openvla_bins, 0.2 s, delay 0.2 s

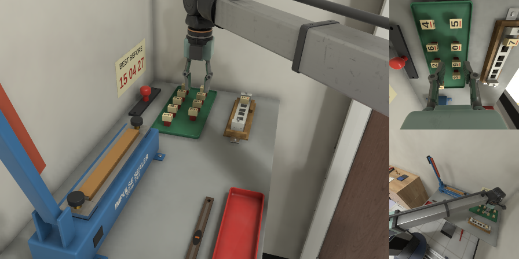R 7 -123 963, -4 84 54, 98 15 -16, 40. Base. Camera 1345, 4 -84 -54

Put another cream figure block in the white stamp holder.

119 133 130 128 128 128 107 128 128 128
